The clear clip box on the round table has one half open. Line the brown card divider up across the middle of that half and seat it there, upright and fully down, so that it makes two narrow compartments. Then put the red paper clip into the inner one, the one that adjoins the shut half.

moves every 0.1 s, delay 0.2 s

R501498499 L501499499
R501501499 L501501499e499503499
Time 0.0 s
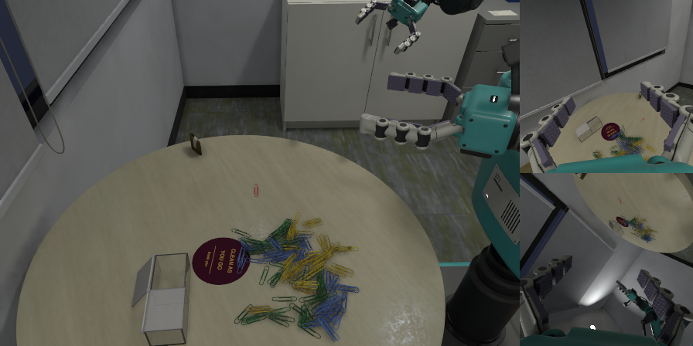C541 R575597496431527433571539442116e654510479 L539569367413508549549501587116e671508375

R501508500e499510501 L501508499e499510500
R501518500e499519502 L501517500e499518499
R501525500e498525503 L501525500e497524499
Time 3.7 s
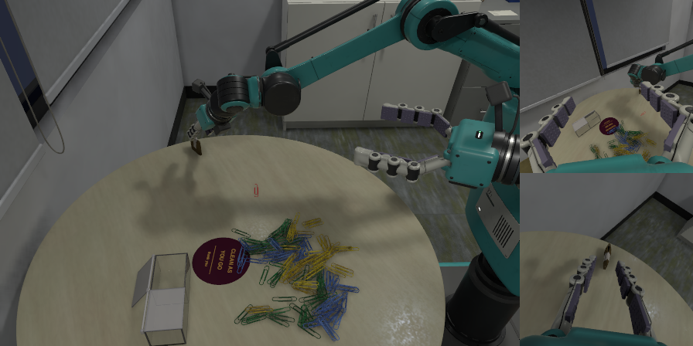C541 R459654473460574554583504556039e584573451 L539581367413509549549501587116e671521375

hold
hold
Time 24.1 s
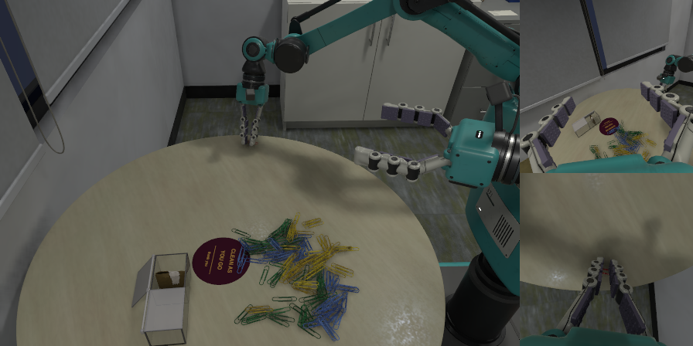C541 R492671490488594468406500535012e590567483 L539581367413508549549501587116e671521375

R506499511500534500500
R507499510500534500500
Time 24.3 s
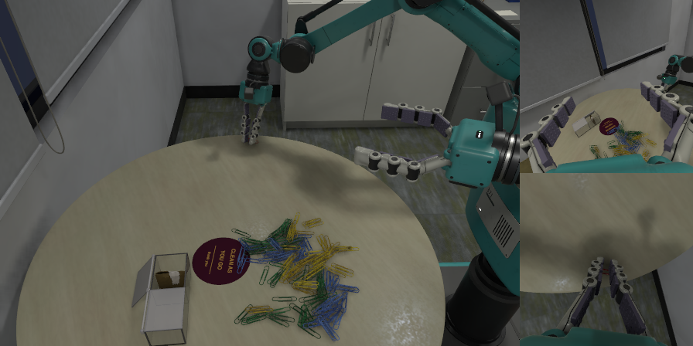C541 R492671492482594471414500552012e592564483 L539581367413508549549501587116e671521375

R509499509500534500500
R510499508500534500500
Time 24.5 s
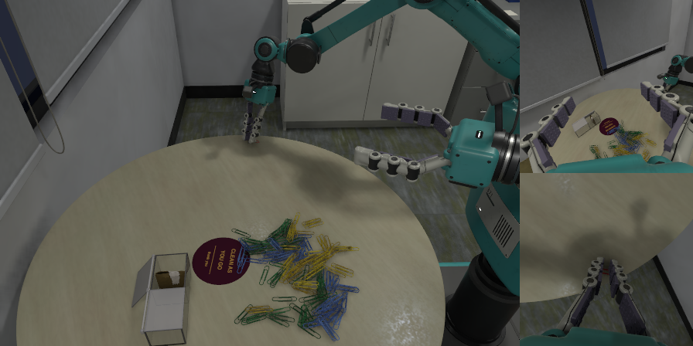C541 R493671494477594474426500567012e594561483 L539581367413508549549501587116e671521375

R510499507500534500500
R511499507500534500500
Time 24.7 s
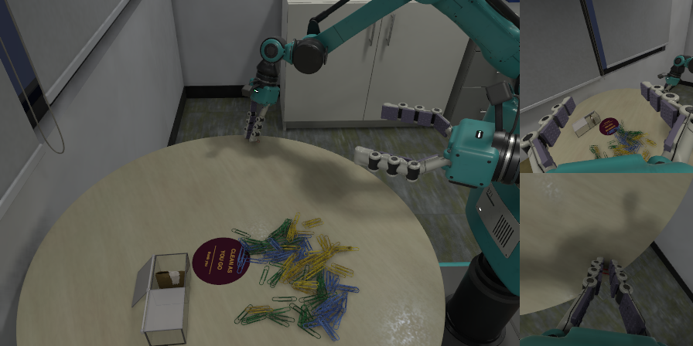C541 R494671495472594479440500580012e596558482 L539581367413508549549501587116e671521375

R511499506500533499500
R511499504500531499500
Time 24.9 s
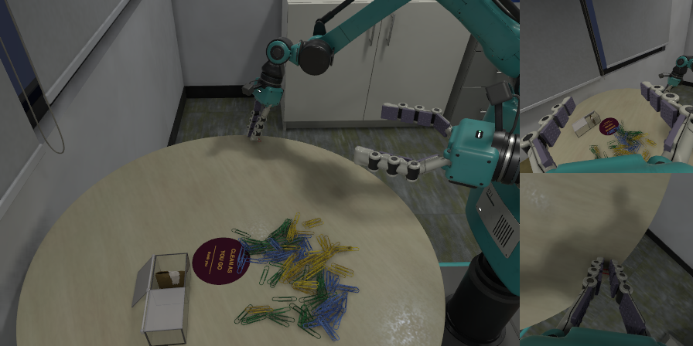C541 R495671497469594485457500590012e597555481 L539581367413508549549501587116e671521375

R509498503500527500500
R506493502498521501500
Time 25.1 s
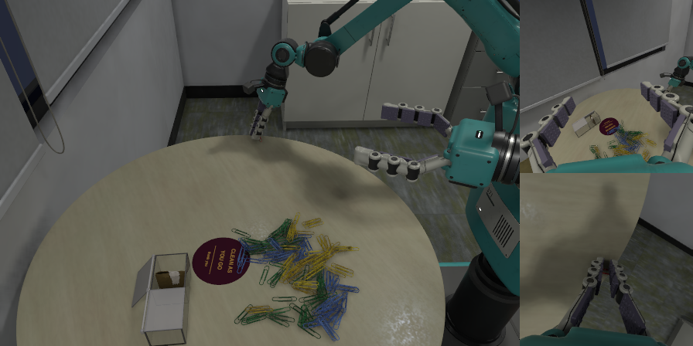C541 R497671498467594491475500597012e599553480 L539581367413508549549501587116e671521375

R503488503495516504500
R501485505489517507500
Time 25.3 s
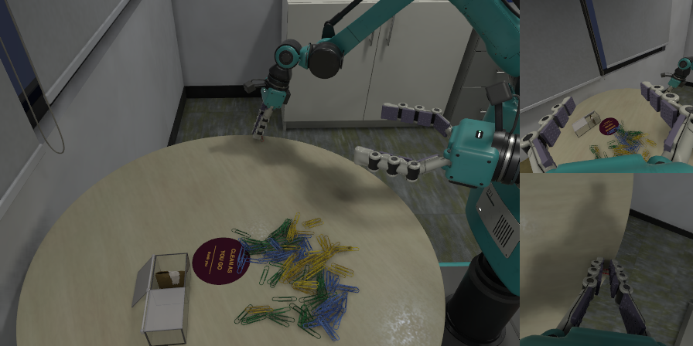C541 R499671498466594497491500600012e600551479 L539581367413508549549501587116e671521375

R502485508484521511500
R503489511478526513500
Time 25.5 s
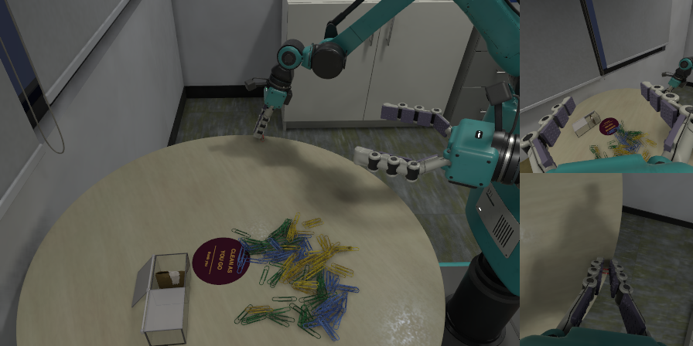C541 R499670499464593499501502600012e601550478 L539581367413508549549501587116e671521375

R505493513474528515500
R506497514471529514500
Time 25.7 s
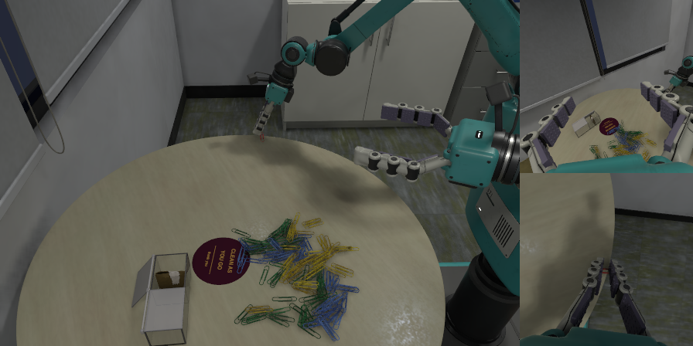C541 R499667500459591495512510599012e603548479 L539581367413508549549501587116e671521375

R507499515470528514505
R507501515468526512500
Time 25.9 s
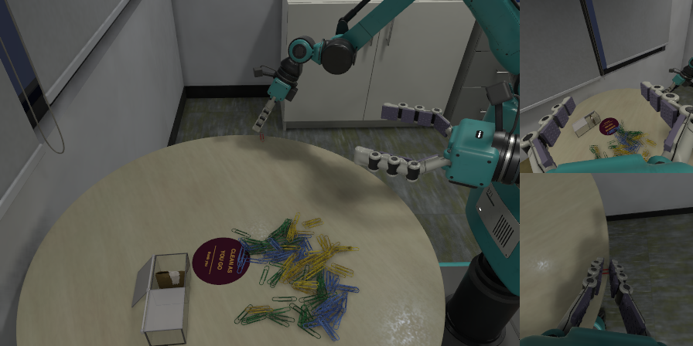C541 R500666502451587490526525593012e604548482 L539581367413508549549501587116e671521375

R507502514467525512509
R506503514465523510500
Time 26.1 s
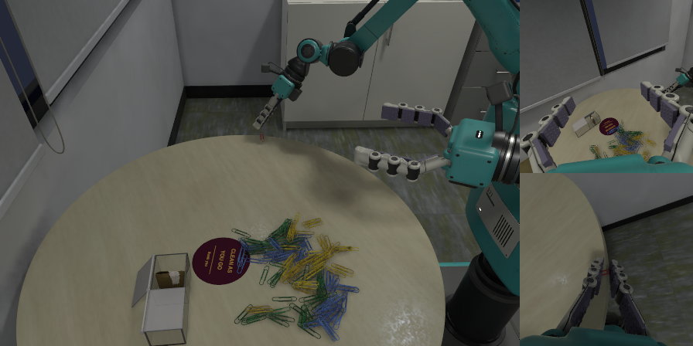C541 R501666504442580485537543582012e605548486 L539581367413508549549501587116e671521375

R506503513465521509503
R506505512466518508500
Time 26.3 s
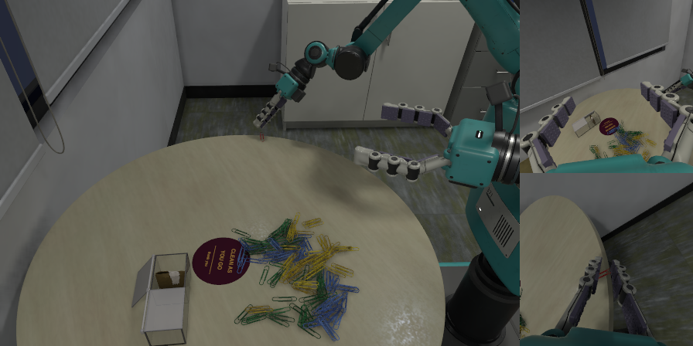C541 R502667507434573480545559567021e605550490 L539581367413508549549501587116e671521375

R505506510468515507500
R505508507472512505500
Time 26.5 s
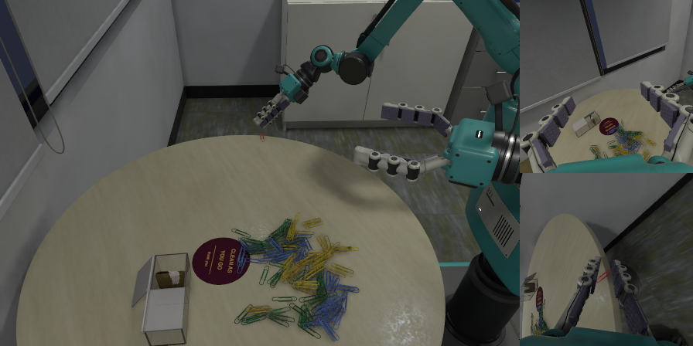C541 R502668509428564475549573547024e604554494 L539581367413508549549501587116e671521375

R504509505476509504500
R503509501482507503500
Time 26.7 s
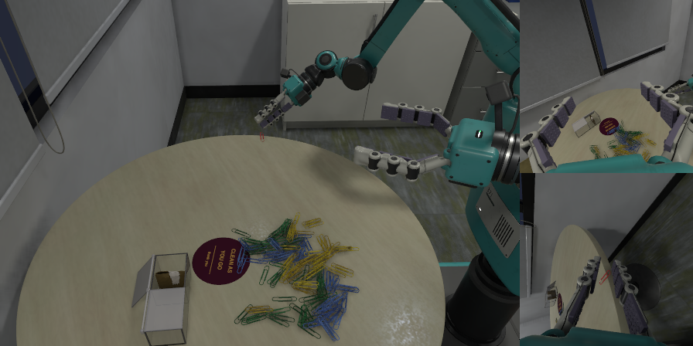C541 R503669511423556470549583528024e603558499 L539581367413508549549501587116e671521375

R502508500488505502500
R501505498493502501500
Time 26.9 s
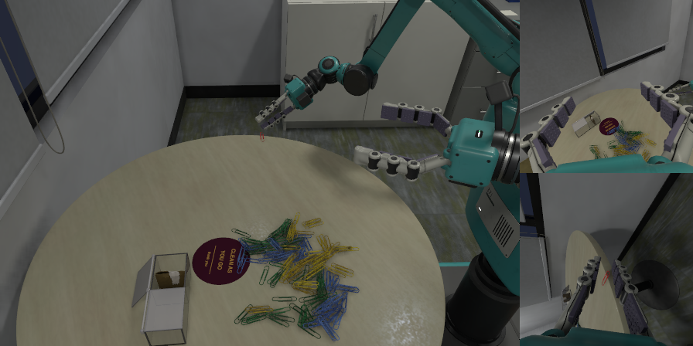C541 R504671512419549467548587512024e601563502 L539581367413508549549501587116e671521375

hold
R501500499499500500500
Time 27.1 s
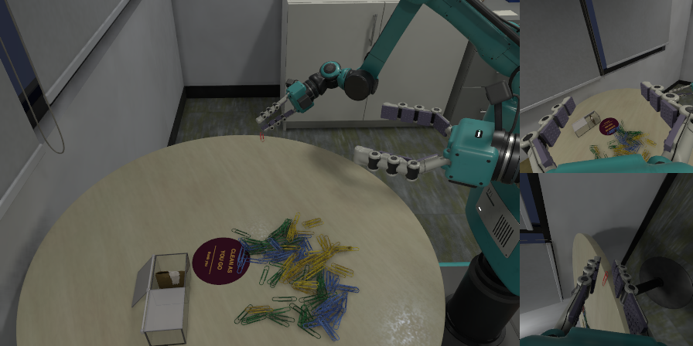C541 R504673512418545466547588503024e600566504 L539581367413508549549501587116e671521375

hold
hold
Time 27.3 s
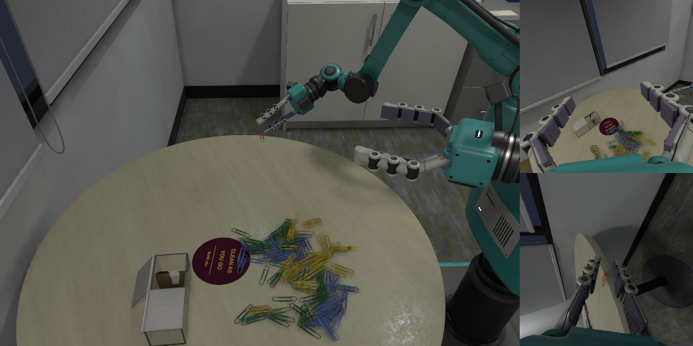C541 R504673512417544465547588500024e600567505 L539581367413508549549501587116e671521375

hold
hold
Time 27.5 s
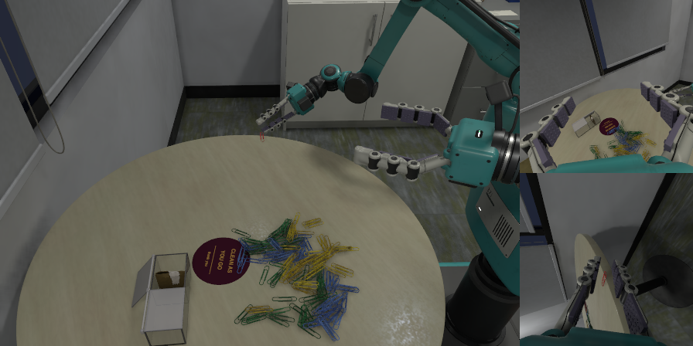C541 R504674512417544465547588500024e600567505 L539581367413508549549501587116e671521375

hold
R500497498
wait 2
R501498499
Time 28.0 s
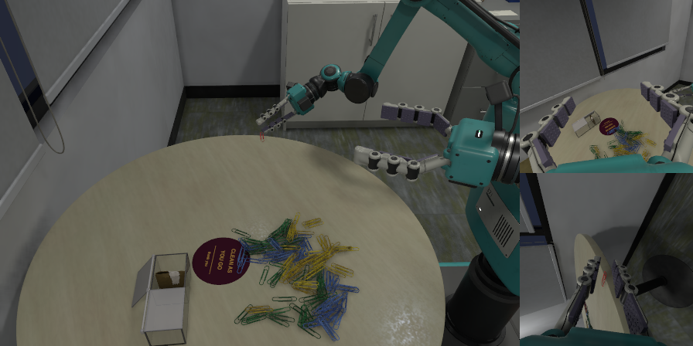C541 R504674512417544465547588500024e600567505 L539581367413508549549501587116e671521375

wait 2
R499500492500497500500
R498501485500495500500
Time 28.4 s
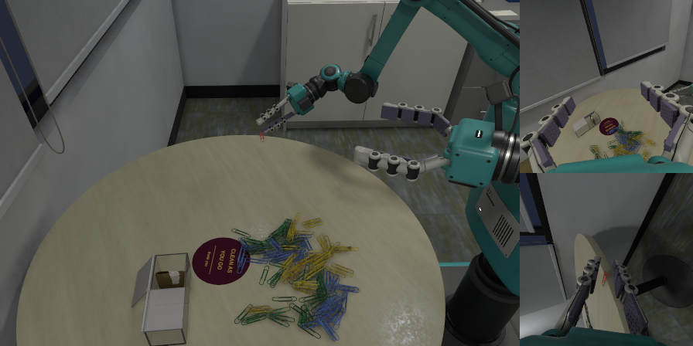C541 R504673511417544465547588500024e600567505 L539581367413508549549501587116e671521375

R498501481500495500500
R500500482
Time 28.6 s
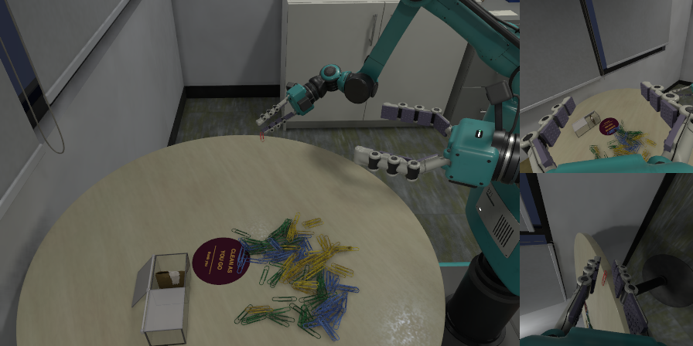C541 R504674510418544464547588501024e600567504 L539581367413508549549501587116e671521375

R501498488
hold
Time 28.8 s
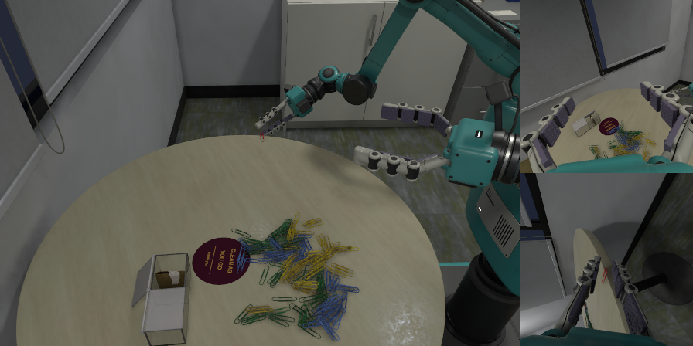C541 R503674507419544462547588502024e599568504 L539581367413508549549501587116e671521375

R501498497
hold
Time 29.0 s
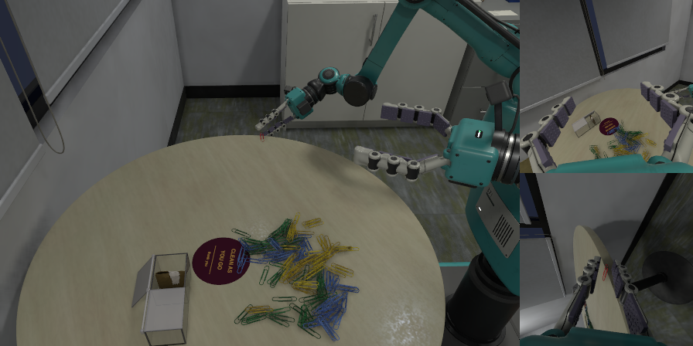C541 R503674505419544461547588502024e598568503 L539581367413508549549501587116e671521375

R501498499500500501476
hold
hold
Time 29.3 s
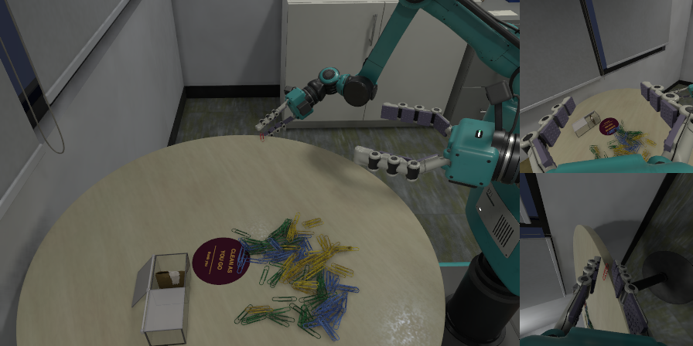C541 R504674505419544461547588502024e598568503 L539581367413508549549501587116e671521375

hold
hold
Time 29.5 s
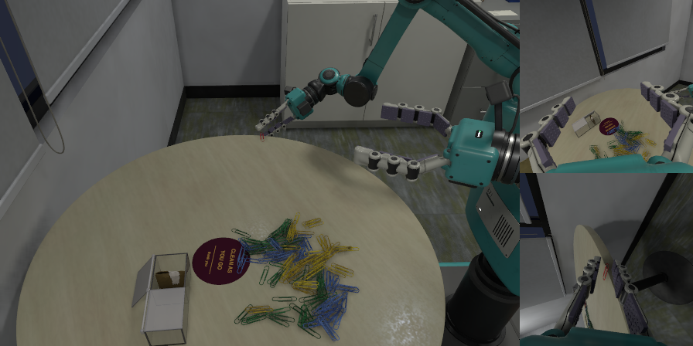C541 R504674505419544461547588502022e598568503 L539581367413508549549501587116e671521375

hold
R501497499
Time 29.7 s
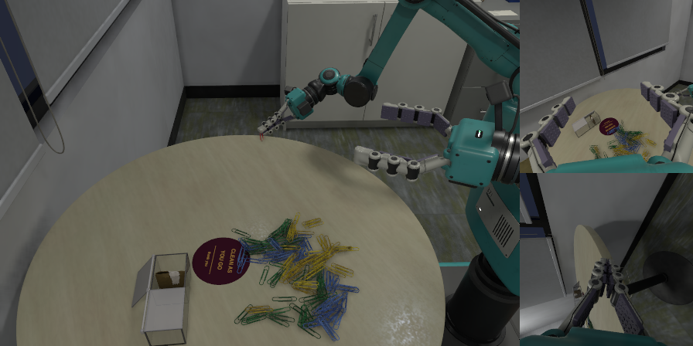C541 R504674505419544461546589502001e598568503 L539581367413508549549501587116e671521375

R501493499
R501487499
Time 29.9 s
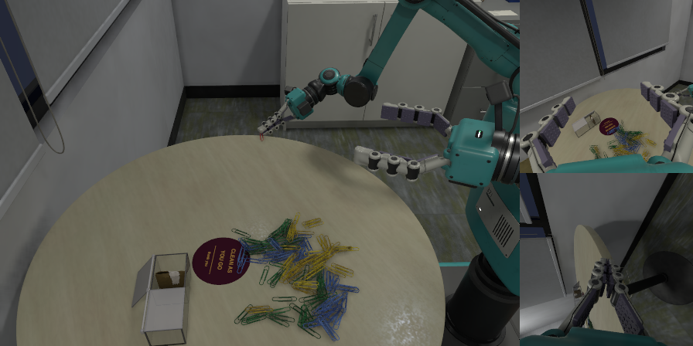C541 R504674505419544461546589502001e598568503 L539581367413508549549501587116e671521375

R501481498
R501476493
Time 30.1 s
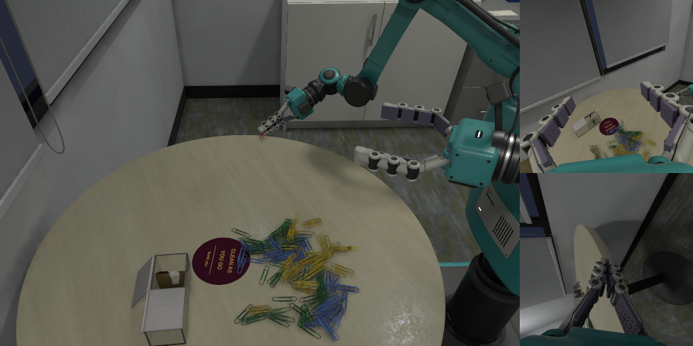C541 R504674505419544461546589502001e598568503 L539581367413508549549501587116e671521375

R501473485
R501476482
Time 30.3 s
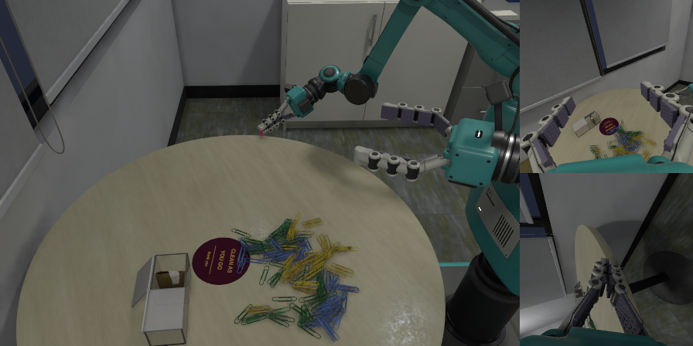C541 R504671505419544461547588502001e599565502 L539581367413508549549501587116e671521375

R501484487500500500500
hold
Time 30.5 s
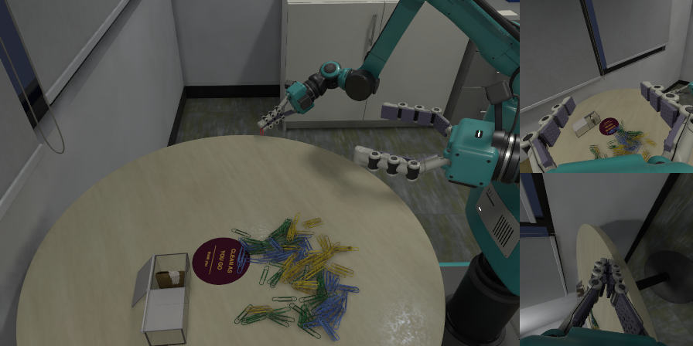C541 R504667503419544461547588503001e601562500 L539581367413508549549501587116e671521375

R501496498
hold
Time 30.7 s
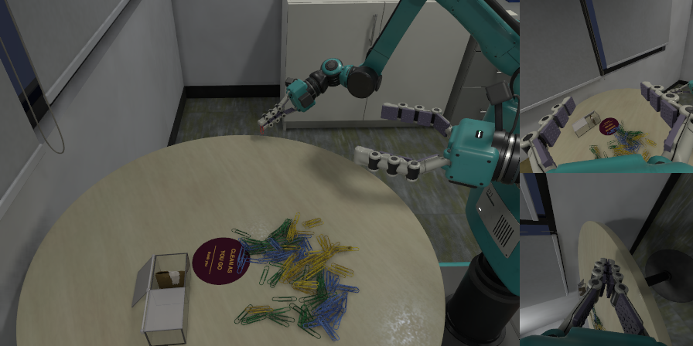C541 R504664500419544462547588503001e602559498 L539581367413508549549501587116e671521375

hold
R497491489501500501500
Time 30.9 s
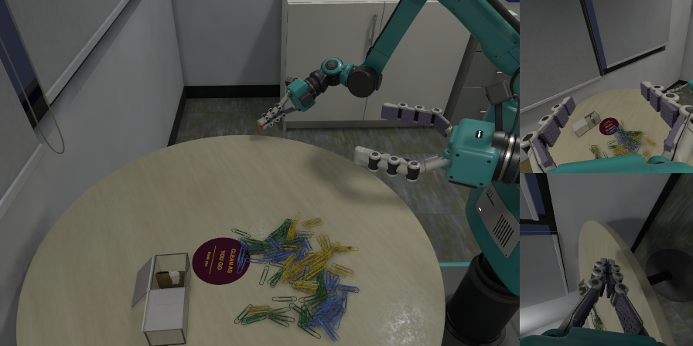C541 R504664500419544461547588503001e602558498 L539581367413508549549501587116e671521375

R493484478503499501500
R487474462508498502500
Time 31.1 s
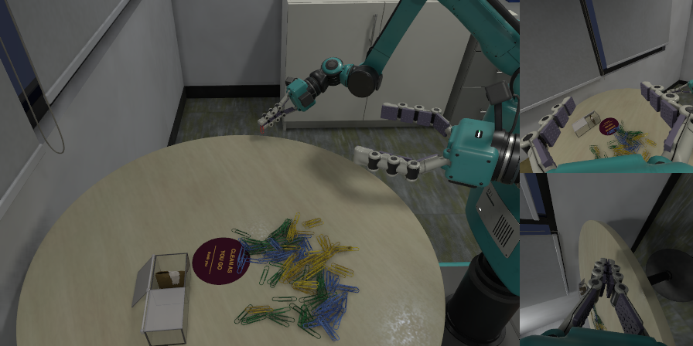C541 R504664500419544461547588502001e602558498 L539581367413508549549501587116e671521375

R483467450513496502500
R479464439517495503500
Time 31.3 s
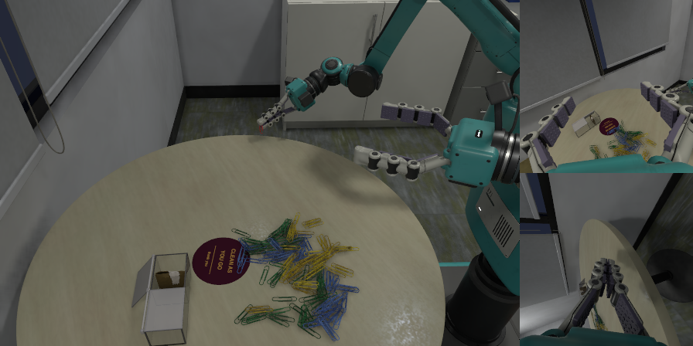C541 R503662497419544461546589503001e602557496 L539581367413508549549501587116e671521375

R477465432521493504500
R475469427523492505500
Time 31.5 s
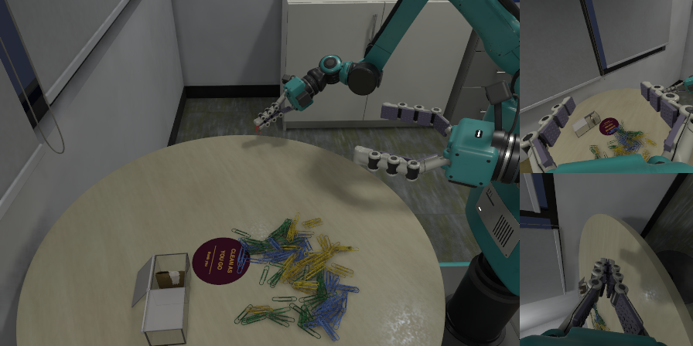C541 R500657490419546463546588510001e603552490 L539581367413508549549501587116e671521375

R474475425526491505500
R474480423527490505500
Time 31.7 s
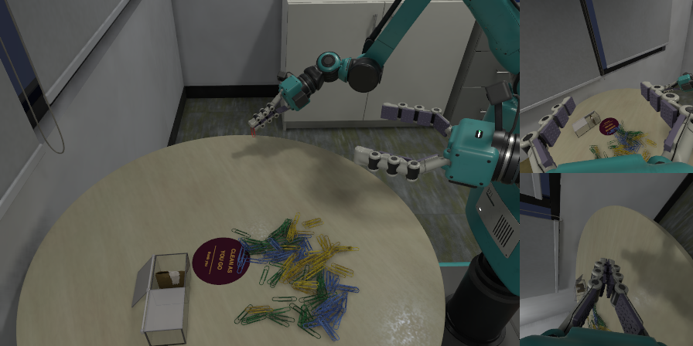C541 R496652480420549465544587521001e605547482 L539581367413508549549501587116e671521375

R474483422528489505500
R474486422529488504500
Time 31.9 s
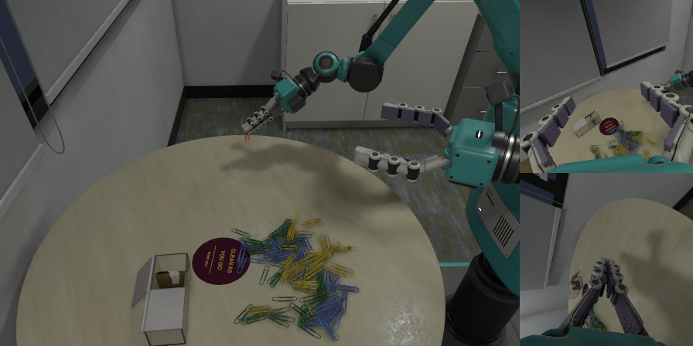C541 R492648467420551468540584535001e607543474 L539581367413508549549501587116e671521375

R474487422529487504500
R475488422529487503500
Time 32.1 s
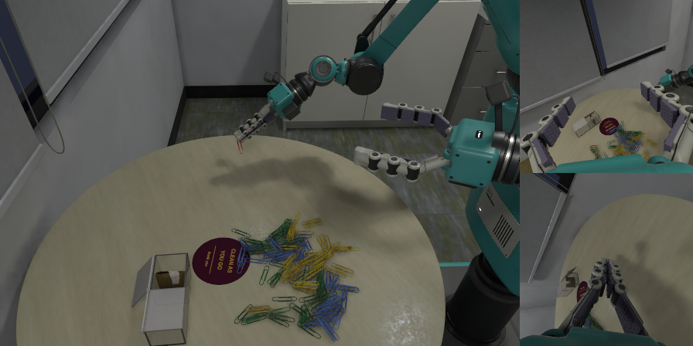C541 R488645455421554472536578551001e608541466 L539581367413508549549501587116e671521375

R475489422528486502500
R476490421528486501500
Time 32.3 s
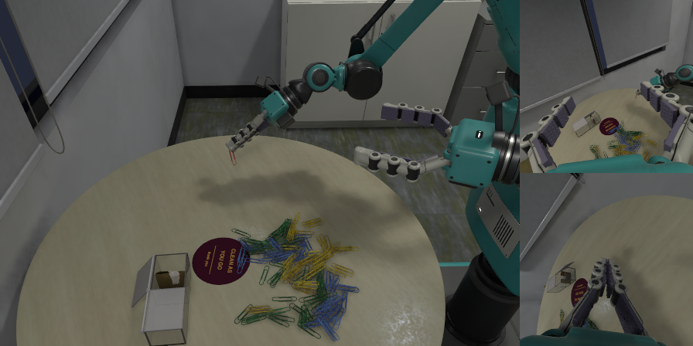C541 R483643442422557476530569566001e608541459 L539581367413508549549501587116e671521375

R476492422527486501500
R476493422526487501500
